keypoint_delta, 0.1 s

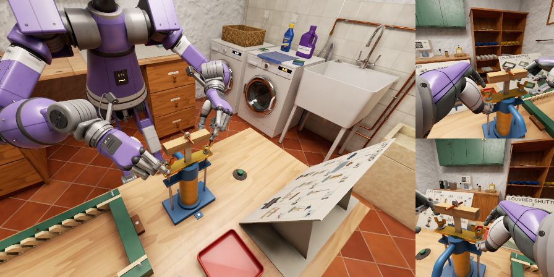R -100 344 309, 62 77 14, 56 -31 -77, 28, tips 15 17 124, 15 76 126, 6 43 74, -10 41 66. L 11 324 419, -32 77 -55, -56 31 77, 28, tips 15 -17 124, 15 -76 125, 6 -43 74, -10 -40 66. Base. Camera 572, 3 63 78, 100 -5 0

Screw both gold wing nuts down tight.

R498499504504499496498501503t500500500i500500500m500500500r500500500 L477510513497501504503499497t501500500i501500500m500500500r500499499 B500500500
